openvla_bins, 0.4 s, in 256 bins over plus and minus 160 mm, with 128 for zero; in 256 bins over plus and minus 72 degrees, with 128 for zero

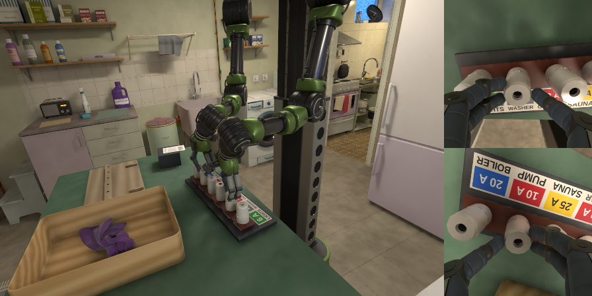R -74 88 933, 8 92 38, 79 18 -59, 31, tips 0 -26 145, 12 22 146, -12 23 146. L 28 149 767, 8 92 38, -34 -33 88, 31, tips 0 26 145, 12 -23 147, -12 -23 146. Base. Camera 529, -7 -92 -38

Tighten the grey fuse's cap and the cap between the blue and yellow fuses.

128 127 128 122 51 97 68 128 128 128 128 128 128 128 129 128 128 127 128 121 51 96 73 128 129 128 128 127 128 128 127 128 128 128 128
